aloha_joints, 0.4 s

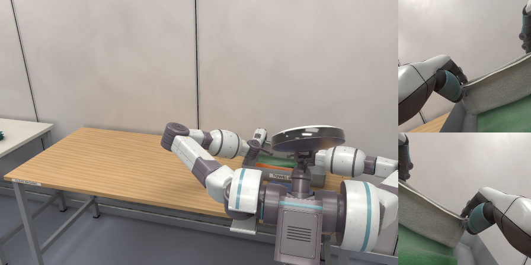R joints 123 36 -93 110 -2 -74 95, 906 -27 931, 75 2 -66, 66 -1 75, 4, tips 23 47 152, 31 71 155, 6 71 154. L joints -34 128 58 113 -6 -55 115, 912 200 933, 75 -7 -65, -65 1 -76, 5, tips 23 -48 152, 30 -73 154, 6 -74 154. Torso joints 251. Base. Camera -976 58 1799, 88 25 -40, 26 -96 -2
[-0.595, 2.241, 1.010, 1.968, -0.108, -0.957, 2.003, 0.04, 0.023, -0.048, 0.152, 0.030, -0.073, 0.154, 0.006, -0.074, 0.154, 2.154, 0.634, -1.631, 1.928, -0.035, -1.284, 1.651, 0.03, 0.023, 0.047, 0.152, 0.031, 0.071, 0.155, 0.006, 0.071, 0.154, 0.251, 0.000, 0.000, 0.000]

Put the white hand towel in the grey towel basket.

[-0.583, 2.230, 0.993, 2.002, -0.057, -0.959, 1.977, 0.00, 0.024, -0.060, 0.148, 0.030, -0.062, 0.150, 0.006, -0.069, 0.152, 2.156, 0.642, -1.639, 1.962, 0.014, -1.307, 1.643, 0.00, 0.023, 0.062, 0.147, 0.030, 0.057, 0.150, 0.006, 0.067, 0.152, 0.253, 0.000, 0.000, 0.000]
